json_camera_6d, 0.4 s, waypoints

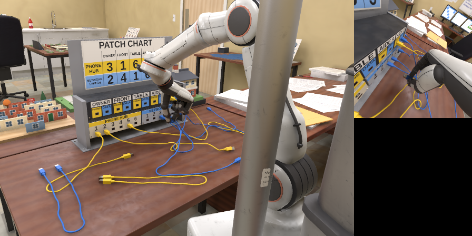R -23 2 1152, -14 87 48, 77 -21 61, 0, tips 23 53 175, 24 82 177, 10 64 88, -14 62 79, -31 60 72. Base. Camera 508, 2 -93 -36
{"arm": {"position": [-0.023, 0.002, 1.152], "rotation": [-0.624, -0.455, 0.635, 0.768, -0.209, 0.605], "gripper": 0.000, "thumb": [0.023, 0.053, 0.175], "index": [0.024, 0.082, 0.177], "middle": [0.010, 0.064, 0.088], "ring": [-0.014, 0.062, 0.079], "little": [-0.031, 0.060, 0.072]}, "base": [0.000, 0.000, 0.000]}

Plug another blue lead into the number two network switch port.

{"arm": {"position": [-0.024, 0.002, 1.153], "rotation": [-0.621, -0.467, 0.629, 0.769, -0.207, 0.605], "gripper": 0.000, "thumb": [0.026, 0.066, 0.171], "index": [0.025, 0.070, 0.173], "middle": [0.009, 0.065, 0.086], "ring": [-0.014, 0.063, 0.077], "little": [-0.031, 0.060, 0.071]}, "base": [0.000, 0.000, 0.000]}
